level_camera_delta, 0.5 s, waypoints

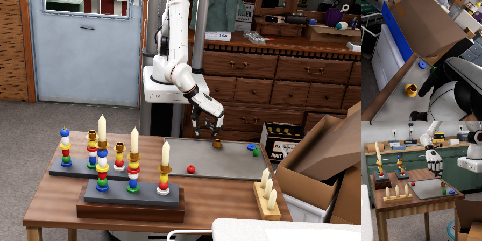R 168 792 1483, 1 100 1, 100 -1 7, 21, tips 21 37 177, 23 96 178, 8 62 106, -14 57 94, -30 55 85. Camera 874, 4 45 89, 100 -8 0

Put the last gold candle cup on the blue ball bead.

R546513522499494499499t500500500i500500500m501500500r500501499l500501499
